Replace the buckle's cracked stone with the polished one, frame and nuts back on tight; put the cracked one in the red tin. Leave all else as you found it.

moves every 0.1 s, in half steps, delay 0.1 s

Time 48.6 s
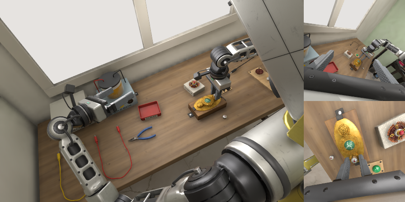C550 R543669388500600500491500600025e614611399 L455612357566521572574466442110e453644271

R500500500500618500500e503504500
R500500500500616500500
R500500500500616500500
R500500500500618500500
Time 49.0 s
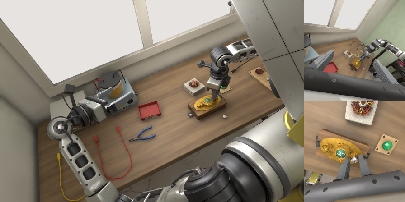C550 R543669388500600500572500570025e614612399 L455612357566521572574466442110e453644271

R500500500500618500500
R500500500500618500500
R500500500500618500500
R500500500500608500475e501506498
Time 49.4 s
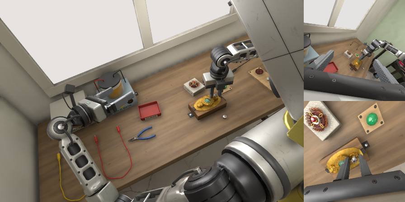C550 R543669388500600500599500487025e614615398 L455612357566521572574466442110e453644271

R500500500500566500500
R500500500500524500500
hold
R500500500500492500500
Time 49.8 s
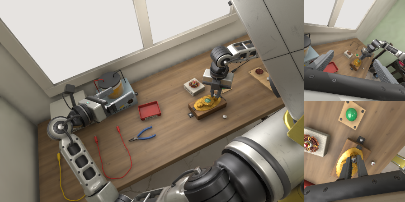C550 R543669388500600500591500458015e614616398 L455612357566521572574466442110e453644271

R500498500500450500500
R500498500500404500500
R500496500500386500500
R500494500500384500500
